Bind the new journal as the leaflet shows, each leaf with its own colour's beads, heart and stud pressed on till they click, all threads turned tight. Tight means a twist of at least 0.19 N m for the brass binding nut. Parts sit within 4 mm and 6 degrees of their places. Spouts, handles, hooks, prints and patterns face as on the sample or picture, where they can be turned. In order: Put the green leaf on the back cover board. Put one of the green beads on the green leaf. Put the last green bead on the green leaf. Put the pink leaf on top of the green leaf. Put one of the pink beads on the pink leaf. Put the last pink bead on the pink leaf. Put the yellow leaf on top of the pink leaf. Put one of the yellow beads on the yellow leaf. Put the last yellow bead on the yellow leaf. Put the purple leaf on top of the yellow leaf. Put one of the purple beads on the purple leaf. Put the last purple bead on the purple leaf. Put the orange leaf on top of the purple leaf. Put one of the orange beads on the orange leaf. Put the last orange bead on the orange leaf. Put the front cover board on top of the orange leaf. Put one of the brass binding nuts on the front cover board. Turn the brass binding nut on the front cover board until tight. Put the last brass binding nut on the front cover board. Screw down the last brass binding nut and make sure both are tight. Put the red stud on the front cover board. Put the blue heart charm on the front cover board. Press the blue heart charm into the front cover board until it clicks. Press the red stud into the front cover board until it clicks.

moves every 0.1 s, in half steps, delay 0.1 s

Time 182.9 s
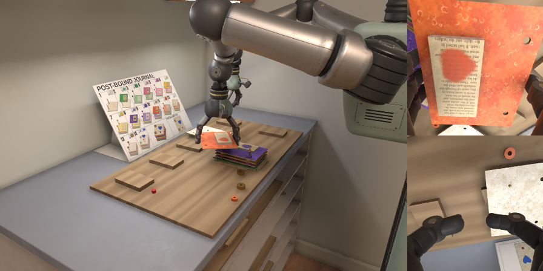C522 R528597568500600500434500425022t500479629i523602629m500519631r477603629e598497572 L513602496500600500401500483112t500566645i523437647m500437647r477438647e504503428

L547496521500462500500
L547496521500462500500
L544496521501464501500e517492534
L544496521501464501500e520484534
L544496521501462499500e517496534
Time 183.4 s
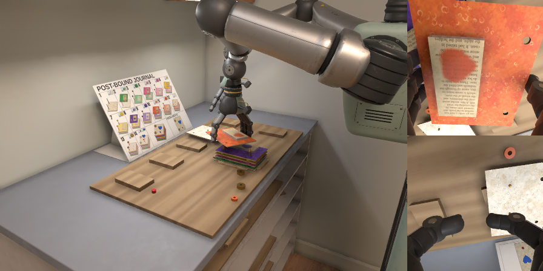C522 R528597568500600500434500425022t500479629i523602629m500519631r477603629e598497572 L525602503499600500413499450112t500566645i523437647m500437647r477438647e508502437

L545496520501462499500
L545496520500464500500
L544496521500464500500e521498535
L542496523501464501500e525488534
L541496519501466501500e521494530
